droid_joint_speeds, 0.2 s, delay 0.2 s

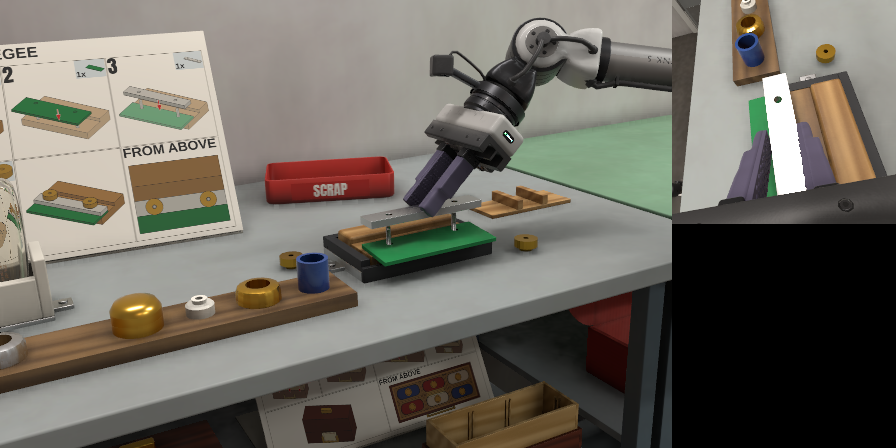R joints 51 70 -91 121 -80 61 -39, 604 239 877, -17 70 -69, 97 23 0, 25. Torso joints 629. Base. Camera -200 514 1128, 93 -20 -31, -22 -97 -5

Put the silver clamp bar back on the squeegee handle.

[0.00, -0.02, -0.04, -0.02, -0.03, -0.02, -0.03, 0.88, 0.000, 0.000, 0.000, 0.00]
